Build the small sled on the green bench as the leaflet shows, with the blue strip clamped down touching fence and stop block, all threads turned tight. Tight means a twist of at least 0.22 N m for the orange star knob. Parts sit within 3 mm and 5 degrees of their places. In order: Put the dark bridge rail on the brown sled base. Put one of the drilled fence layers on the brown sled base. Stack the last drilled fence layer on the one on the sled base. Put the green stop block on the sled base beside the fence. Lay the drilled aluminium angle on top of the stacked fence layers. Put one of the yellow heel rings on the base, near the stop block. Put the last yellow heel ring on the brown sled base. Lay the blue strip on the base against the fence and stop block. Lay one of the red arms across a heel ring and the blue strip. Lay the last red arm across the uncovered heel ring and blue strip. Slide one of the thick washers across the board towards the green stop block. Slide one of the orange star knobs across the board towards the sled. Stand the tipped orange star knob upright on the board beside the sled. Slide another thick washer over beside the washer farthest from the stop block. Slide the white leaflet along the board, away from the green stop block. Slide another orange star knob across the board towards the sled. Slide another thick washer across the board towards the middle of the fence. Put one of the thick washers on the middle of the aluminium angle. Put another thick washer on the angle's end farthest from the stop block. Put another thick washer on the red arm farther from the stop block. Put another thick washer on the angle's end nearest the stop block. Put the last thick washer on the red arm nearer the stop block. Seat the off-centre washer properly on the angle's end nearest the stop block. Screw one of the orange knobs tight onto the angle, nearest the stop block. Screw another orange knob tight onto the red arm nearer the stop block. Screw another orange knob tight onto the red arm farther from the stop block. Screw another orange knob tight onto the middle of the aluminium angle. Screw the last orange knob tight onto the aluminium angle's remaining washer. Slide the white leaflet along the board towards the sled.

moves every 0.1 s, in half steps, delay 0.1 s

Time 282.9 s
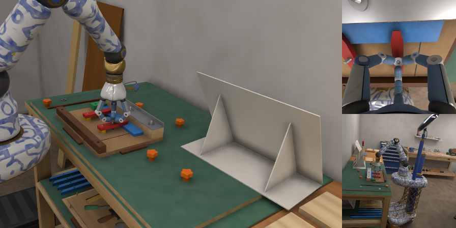C523 R458634532498600502509502400018t500482633i515507632m486506632e427521474

R500510500
R500510500
R500510500
R500508500
R500500500
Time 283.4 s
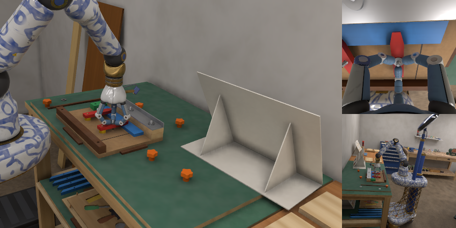C523 R458637532498600502509502400018t500482633i515507632m486507632e429522475

Ri495495496m504498498
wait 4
Rt500504497
Rt500502499i498498498m502499499
Rt500499500i500501500m499500500
Ri501501500m499501500
Rt500498500i502501500m498501500
Rt500497500i503502500m496503500
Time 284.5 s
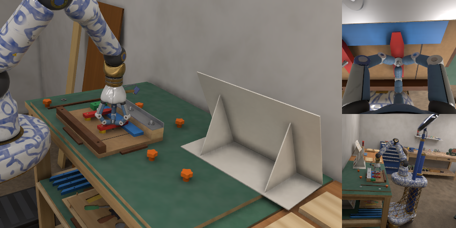C523 R458637532498600502509502400018t500482633i515508632m485507632e429522475

Rt500495500i505503500m494504500
Ri504503500m495504500
hold
hold
Ri501501500
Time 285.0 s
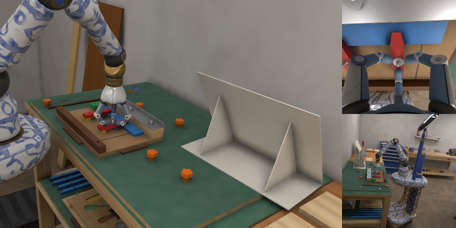C523 R458637532498600502509502400031t500476633i520511632m479511632e429522475

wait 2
R498496501m500501500
R498474501t500498500i502501500m498502500
R499452504
R495442527500498500500
R491446557
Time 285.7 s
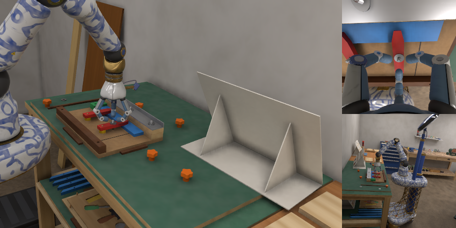C523 R457631532499600502509502400035t500475633i522512632m478513632e426520474

R488466583498496501500
R484488597500494500500
R483500604500494500500
R485500604500496500500
R483500606501494497500
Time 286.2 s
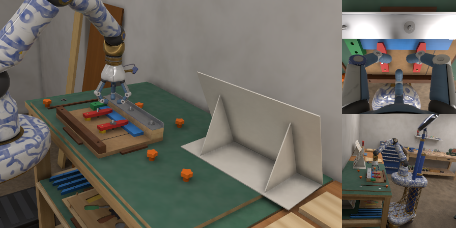C523 R454624554498600501513501401037t500474633i523513632m477513632e429522486

R483500604501494497500
R482498602502494499500
R483498604502496499500
R483500606501496497500
R483500604501494497500
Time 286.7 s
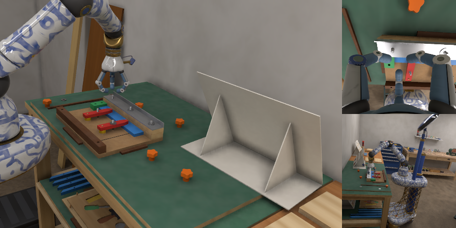C523 R449623582498600501518501402037t500474633i523513632m477513632e435531506

R484500602501494497500
R484500602501494497500
R483498604502494499500
R483498606502494499500
R485502604501494497500
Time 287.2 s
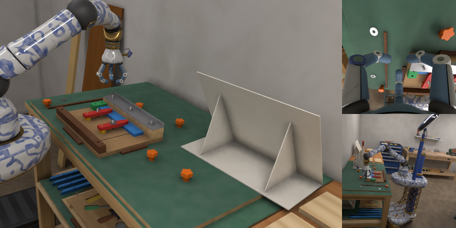C523 R444623610499600500523500403037t500474633i523513632m477513632e432545530

R486506595
R490518561501498497500
R497528527
R501520508
hold
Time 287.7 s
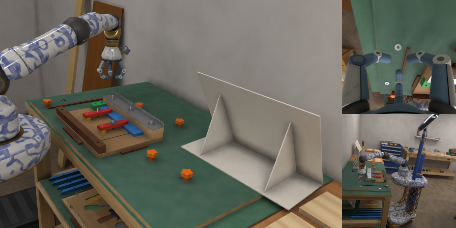C523 R440626628499600499526499404037t500474633i523513632m477513632e423561549

R500500500
hold
hold
hold
R500522500
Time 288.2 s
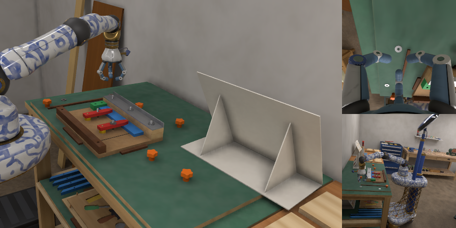C523 R440628629500600500526500404037t500474633i523513632m477513632e423561549

R499546503
R499560503
R499560503
R500554500
R498544501
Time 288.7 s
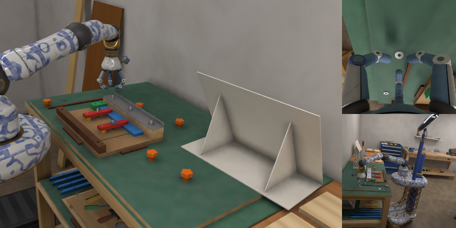C523 R440640629500600500526500403037t500474633i523513632m477513632e424566550

R500522500
R500506500
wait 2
R500500500
R500504500
hold
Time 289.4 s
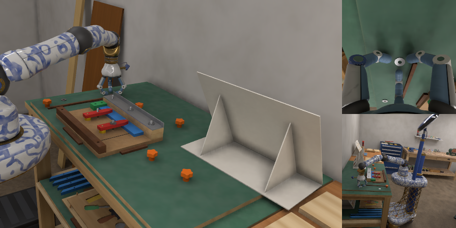C523 R440646630500600500526500403037t500474633i523513632m477513632e425569550

R499504498
R499504498
R500504500
R500506500
R500500500
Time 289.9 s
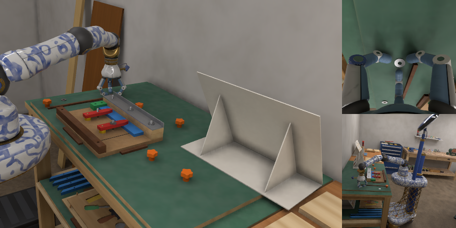C523 R440647629500600500526500403036t500474632i523513632m477513632e425569550

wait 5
Rt500501500
Rt500506500i496498500m504498500
hold
Ri496498500m504498500
R500502500t500503500i496498500m504497500
Ri496498500m504497500
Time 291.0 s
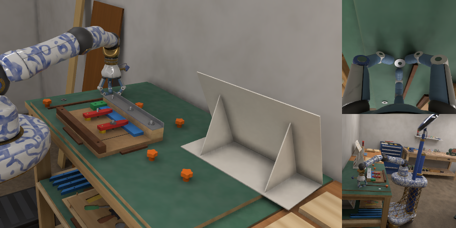C523 R440647630500600500526500403029t500479632i520511632m480512632e425569550

Rt500502500i496498500
Rt500503500i496498500m504498500
Ri496498500m504498500
Rt500503500i501501500m499501500
Rt500499500i499500500m501500500
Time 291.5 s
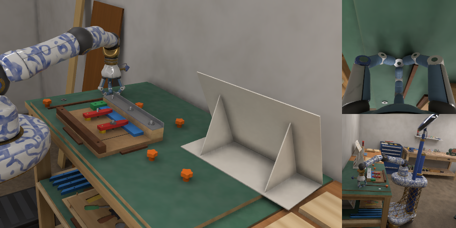C523 R440647630500600500526500403018t500483632i515508632m485509632e425569550

Rt500501499i496498498m504498498
Ri495497497m505497497
Rt500502499
Rm504498498
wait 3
R500476500t500503498i495497497m505497497
R500448500i494497496m506497497
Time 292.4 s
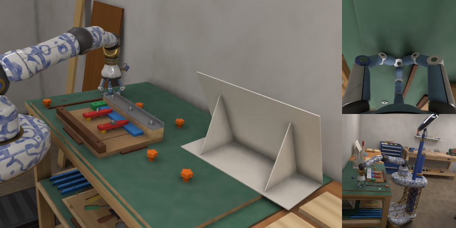C523 R440647629500600500526500403018t500483632i514508632m485508632e425569550

R501422496
R502410487t500504498
R506418459500504500500
R510440428500508500500
R514468405498510501500
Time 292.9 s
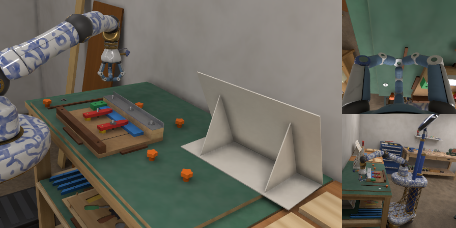C523 R441627624501600501524501403018t500483632i514508632m485508632e426558545

R513492397499510503500
R513504395499512503500
R514508393499512503500
R513508395498510501500
R514508403498510501500
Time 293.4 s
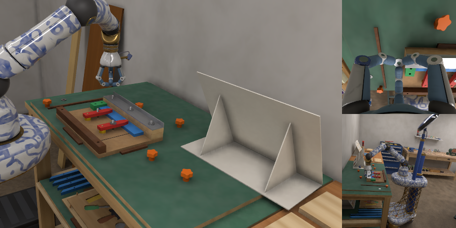C523 R445625597500600501515501401018t500483632i514508632m485508632e434539521

R510506424499508503500
R507504449497506503500
R502502476
hold
hold
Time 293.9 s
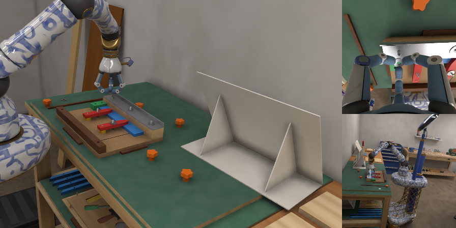C523 R446626583500600500510500400018t500483632i514508632m485508632e435532508

hold
hold
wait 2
R503502501497500497500
R505504502491500493500
R508508505488500491500
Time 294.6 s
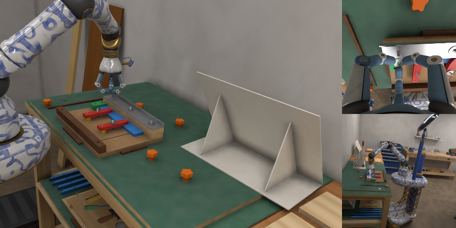C523 R447626583501600498509498400018t500483632i514508632m485508632e435532508

R508510505486500490500
R508508504486500492500
R506504504492502495500
hold
R500500500499500498500i495496497m506497496
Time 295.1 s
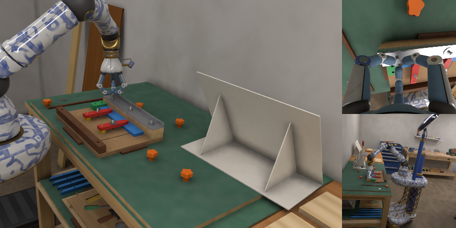C523 R449628584507599488509488401018t500483632i514508632m485508632e434535516

hold
hold
hold
R500502500
R500506500
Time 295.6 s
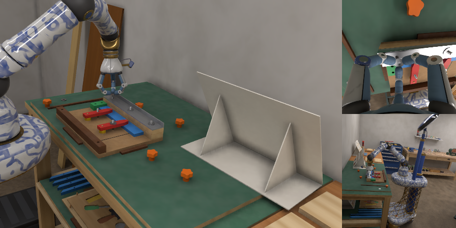C523 R449629584508599488508487401018t500483632i515508632m485508632e433535516

R500508500
R500508500
R500500500
hold
hold
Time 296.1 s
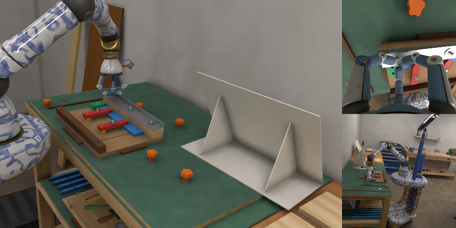C523 R449629584508599488508487401018t500483632i515508632m485508632e434535516

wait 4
R502502499
R503504501
R501502502
hold
R498502501
R497502499
R497502497
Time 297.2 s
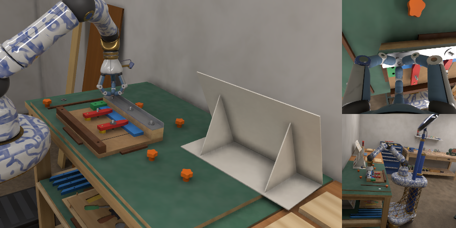C523 R449630584508599488508488401018t500483632i515508632m485508632e434535517

R499502496
hold
R501502496
R502502495t500504497i494498496m505497497
hold
